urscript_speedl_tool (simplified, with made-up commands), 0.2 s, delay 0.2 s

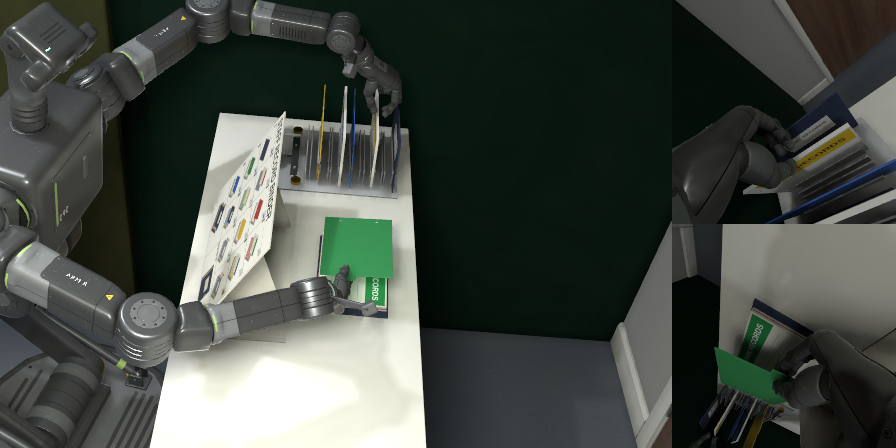R 128 1285 1238, 27 5 96, 3 100 -6, 0, tips 15 39 124, 24 51 126, 7 52 125, -10 43 56, -22 42 51. L 208 1210 1713, 0 100 7, -100 0 3, 10, tips 15 -35 124, 24 -60 125, 7 -59 125, -10 -41 66, -21 -39 60. Base. Camera 1383, 6 68 73, 100 -9 0

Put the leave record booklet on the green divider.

right: speedl(in_tool([-0.003, 0.037, 0.009, 0.02, -0.01, 0.20]), a=5)
right: rq_move(253)
right: set_thumb([0.000, 0.000, 0.000])
right: set_index([0.000, 0.000, 0.000])
right: set_middle([0.000, 0.000, 0.000])
right: set_ring([0.000, 0.000, 0.000])
right: set_little([0.000, 0.000, 0.000])
left: speedl(in_tool([-0.041, 0.002, 0.047, 0.00, 0.00, 0.00]), a=5)
left: rq_move(230)
left: set_thumb([0.000, 0.000, 0.000])
left: set_index([0.000, 0.000, 0.000])
left: set_middle([0.000, 0.000, 0.000])
left: set_ring([0.000, 0.000, 0.000])
left: set_little([0.000, 0.000, 0.000])
set_base([0.000, 0.000, 0.00])
